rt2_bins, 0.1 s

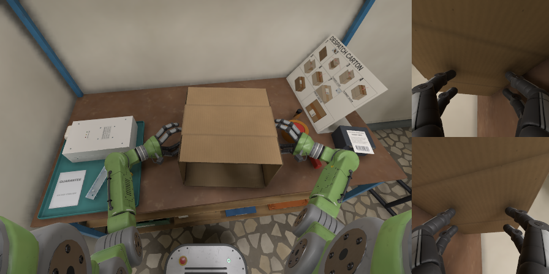R 561 -278 118, 56 82 -13, 23 0 97, 90, tips 18 -53 147, 18 53 146, -18 53 147, -18 -53 147. L 565 112 90, 55 -83 -13, -23 0 -97, 89, tips 18 53 147, 18 -52 147, -18 -52 147, -18 52 147. Base. Head 0 55. Camera 105 -1 752, 57 0 -82, 0 -100 0

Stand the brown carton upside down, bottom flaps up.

0 128 130 128 128 125 128 73 128 128 128 128 128 128 128 128 128 128 128 128 128 126 128 128 127 128 74 128 128 128 128 128 128 128 128 128 128 128 128 128 128 128 128 128
